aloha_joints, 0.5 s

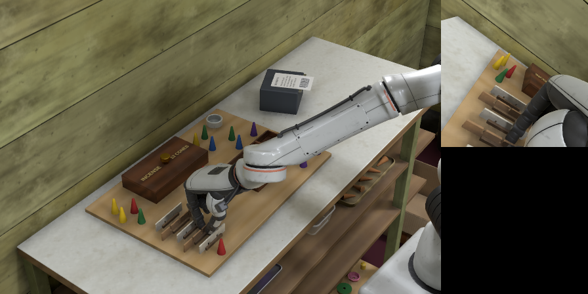R joints -49 3 116 -61 49 67, 500 351 36, 8 0 -100, 100 1 8, 0, tips 22 53 177, 23 77 178, 9 62 104, -14 57 93, -30 56 84. Torso joints 304. Camera -393 1241 1182, 55 -59 -59, -74 -68 -2
[-0.854, 0.049, 2.027, -1.072, 0.847, 1.177, 0.00, 0.022, 0.053, 0.177, 0.023, 0.077, 0.178, 0.009, 0.062, 0.104, -0.014, 0.057, 0.093, -0.030, 0.056, 0.084, 0.304]

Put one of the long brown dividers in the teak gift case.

[-0.764, -0.049, 2.027, -0.979, 0.867, 0.977, 0.00, 0.023, 0.060, 0.175, 0.024, 0.072, 0.176, 0.009, 0.061, 0.095, -0.014, 0.058, 0.085, -0.029, 0.058, 0.077, 0.304]
